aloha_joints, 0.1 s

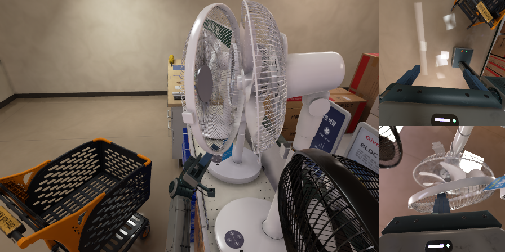R joints 22 58 83 85 76 60, 497 -742 1481, -9 -47 88, 89 -43 -14, 0. L joints 16 137 91 137 -105 1, 353 530 1581, 0 0 -100, 0 -100 0, 110. Torso joints 890. Camera -28 -621 1873, 86 -8 -51, -8 -100 1
[0.282, 2.386, 1.593, 2.389, -1.837, 0.015, 1.00, 0.391, 1.015, 1.443, 1.492, 1.323, 1.054, 0.00, 0.890]

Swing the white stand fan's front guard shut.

[0.283, 2.387, 1.594, 2.389, -1.837, 0.016, 1.00, 0.328, 1.113, 1.420, 1.588, 1.369, 1.107, 0.00, 0.890]
